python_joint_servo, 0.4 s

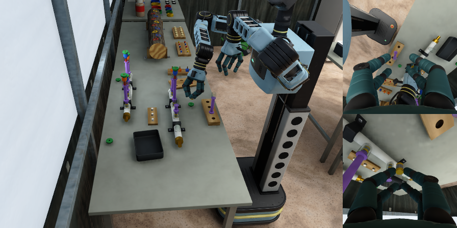R joints 95 30 -98 117 -106 63 131, 431 24 159, 28 33 -90, -77 64 0, 12, tips 19 -14 131, 19 14 131, -19 10 130, -19 -10 130. L joints 135 40 -95 127 -49 89 115, 287 87 332, 1 -1 -100, 87 50 1, 37, tips 19 27 131, 19 -26 131, -19 -26 131, -19 26 131. Torso joints 691. Base. Camera 637 1142 904, -8 -79 -61, -100 8 2
right.servo_j([1.653, 0.526, -1.716, 2.041, -1.850, 1.094, 2.293])
right.gripper.move(0.012)
right.move_thumb(0.019, -0.014, 0.131)
right.move_index(0.019, 0.014, 0.131)
right.move_middle(-0.019, 0.010, 0.130)
right.move_ring(-0.019, -0.010, 0.130)
left.servo_j([2.350, 0.696, -1.657, 2.213, -0.860, 1.546, 2.010])
left.gripper.move(0.037)
left.move_thumb(0.019, 0.027, 0.131)
left.move_index(0.019, -0.026, 0.131)
left.move_middle(-0.019, -0.026, 0.131)
left.move_ring(-0.019, 0.026, 0.131)
torso.move(0.691)
base.move(0.000, 0.000, 0.000)

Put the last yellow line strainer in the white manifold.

right.servo_j([1.613, 0.128, -1.669, 1.565, -1.820, 1.110, 2.268])
right.gripper.move(0.000)
right.move_thumb(0.019, -0.013, 0.130)
right.move_index(0.019, 0.012, 0.130)
right.move_middle(-0.019, 0.012, 0.130)
right.move_ring(-0.019, -0.012, 0.130)
left.servo_j([2.361, 0.727, -1.644, 2.228, -0.828, 1.579, 2.000])
left.move_index(0.019, -0.027, 0.131)
